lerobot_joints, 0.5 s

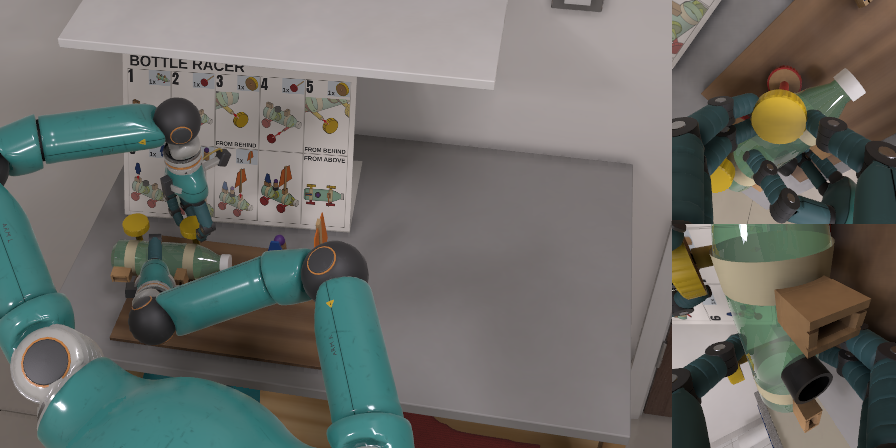R joints 137 1 -95 93 -149 74 117, 434 324 63, 74 52 -42, -41 -14 -90, 53, tips 0 -37 145, 12 33 146, -12 33 147. L joints 147 85 -106 108 -69 86 -70, 491 278 115, 2 3 -100, -48 -88 -4, 34, tips 0 23 144, 12 -27 146, -12 -28 146. Torso joints 345. Camera -494 -503 1362, 62 32 -71, 43 -90 -3
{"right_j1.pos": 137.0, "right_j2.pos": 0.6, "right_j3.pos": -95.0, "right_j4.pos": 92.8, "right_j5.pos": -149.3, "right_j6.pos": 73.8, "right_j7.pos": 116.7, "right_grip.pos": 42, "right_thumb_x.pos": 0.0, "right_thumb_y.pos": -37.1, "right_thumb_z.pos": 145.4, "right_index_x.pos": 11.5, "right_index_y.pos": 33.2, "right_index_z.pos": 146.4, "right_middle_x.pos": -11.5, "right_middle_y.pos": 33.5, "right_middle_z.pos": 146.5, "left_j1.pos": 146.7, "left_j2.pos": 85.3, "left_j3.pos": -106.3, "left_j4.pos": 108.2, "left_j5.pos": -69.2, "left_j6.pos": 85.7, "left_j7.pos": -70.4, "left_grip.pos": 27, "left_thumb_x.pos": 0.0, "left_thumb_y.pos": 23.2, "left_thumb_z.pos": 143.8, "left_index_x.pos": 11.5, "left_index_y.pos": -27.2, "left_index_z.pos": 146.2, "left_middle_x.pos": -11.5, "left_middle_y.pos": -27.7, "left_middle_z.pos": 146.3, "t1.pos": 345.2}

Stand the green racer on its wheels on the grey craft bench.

{"right_j1.pos": 136.8, "right_j2.pos": 0.6, "right_j3.pos": -95.1, "right_j4.pos": 92.8, "right_j5.pos": -149.3, "right_j6.pos": 73.8, "right_j7.pos": 117.0, "right_grip.pos": 30, "right_thumb_x.pos": 0.0, "right_thumb_y.pos": -14.1, "right_thumb_z.pos": 140.0, "right_index_x.pos": 11.5, "right_index_y.pos": 16.2, "right_index_z.pos": 142.4, "right_middle_x.pos": -11.5, "right_middle_y.pos": 15.1, "right_middle_z.pos": 142.5, "left_j1.pos": 146.9, "left_j2.pos": 85.3, "left_j3.pos": -106.1, "left_j4.pos": 107.9, "left_j5.pos": -69.1, "left_j6.pos": 86.2, "left_j7.pos": -70.6, "left_grip.pos": 15, "left_thumb_x.pos": 0.0, "left_thumb_y.pos": -11.8, "left_thumb_z.pos": 125.6, "left_index_x.pos": 11.5, "left_index_y.pos": 4.2, "left_index_z.pos": 134.3, "left_middle_x.pos": -11.5, "left_middle_y.pos": 3.3, "left_middle_z.pos": 134.8, "t1.pos": 345.4}
